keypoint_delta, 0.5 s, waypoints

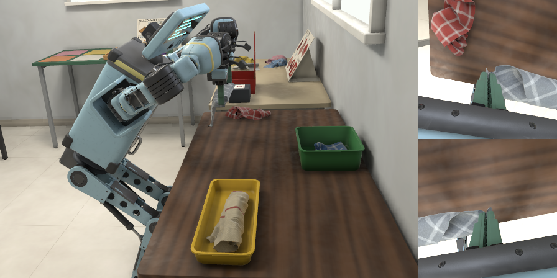R 20 439 1541, 0 100 0, -10 0 -99, 2. L 61 438 1861, 0 100 0, -12 0 -99, 3. Base. Camera 645, -2 35 93, 100 6 0

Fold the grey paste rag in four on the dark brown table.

R547559495501501504500501495 L546560495499500495501500504
